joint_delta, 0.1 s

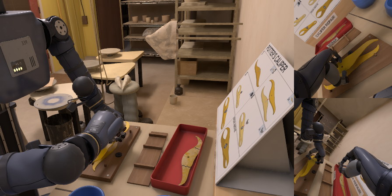R joints 42 44 -40 86 134 -69 -78, 515 -123 991, -2 69 -72, -2 72 69, 2, tips 14 35 124, 16 59 125, 7 45 62, -10 43 56, -22 42 50. L joints 17 14 -50 124 -6 -104 50, 408 45 840, -5 3 -100, -100 -2 5, 18, tips 17 -24 107, 17 -68 107, 6 -45 63, -10 -42 56, -22 -41 51. Torso joints 697. Camera 811 -613 1340, -33 85 -40, 94 35 -4

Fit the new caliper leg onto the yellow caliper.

R500500500501500501501498t502510497i501490497m500500500r500499500l501500500 L509486500484506474495485t501492497i501508497m500500500r500500500l500500500
